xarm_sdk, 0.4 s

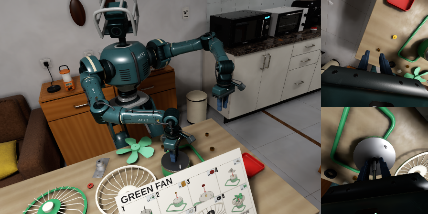R 577 -93 92, 0 0 -100, 55 -84 0, 27. L 548 238 196, 0 0 -100, 1 -100 0, 29. Base. Camera 1121 -482 759, -72 45 -52, 57 81 -9
right.set_servo_cartesian([577.4, -93.0, 92.4, -180.0, -0.3, 33.3])
right.set_gripper_position(209)
left.set_servo_cartesian([548.5, 237.6, 196.0, -179.9, 0.1, 0.5])
left.set_gripper_position(220)
base.move(0.0, 0.0, 0.0)

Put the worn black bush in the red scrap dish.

right.set_servo_cartesian([577.6, -92.7, 91.2, -180.0, -0.4, 33.3])
right.set_gripper_position(1)
left.set_servo_cartesian([548.7, 237.6, 195.8, -179.9, 0.1, 0.5])
base.move(-0.1, 0.0, 0.0)
